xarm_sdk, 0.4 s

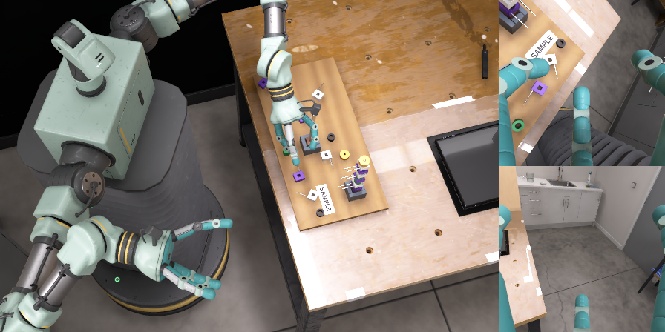R 420 -372 562, 100 3 -7, 0 -94 -35, 142, tips 0 -82 147, 71 41 147, -71 41 147. L 497 66 206, 39 -59 -70, 8 -74 67, 61, tips 0 62 147, 39 -22 146, -7 -4 147. Camera 583 -677 1749, -12 40 -91, 97 23 -2
right.set_servo_cartesian([420.1, -372.0, 562.5, -101.9, -69.4, -77.1])
right.set_gripper_position(850)
right.move_thumb(0.0, -81.8, 146.7)
right.move_index(70.7, 40.8, 146.7)
right.move_middle(-70.7, 40.8, 146.7)
left.set_servo_cartesian([497.5, 66.2, 206.1, 136.5, -14.0, 19.1])
left.set_gripper_position(363)
left.move_thumb(0.0, 61.9, 146.7)
left.move_index(39.1, -22.3, 146.4)
left.move_middle(-6.9, -4.5, 146.6)

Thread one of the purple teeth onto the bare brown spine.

right.set_servo_cartesian([419.9, -372.0, 562.6, -101.7, -69.4, -77.4])
left.set_servo_cartesian([496.4, 65.6, 92.8, 138.7, -13.2, 18.4])
left.set_gripper_position(365)
left.move_thumb(0.0, 61.7, 146.1)
left.move_index(39.2, -22.3, 146.3)
left.move_middle(-6.7, -4.4, 146.6)
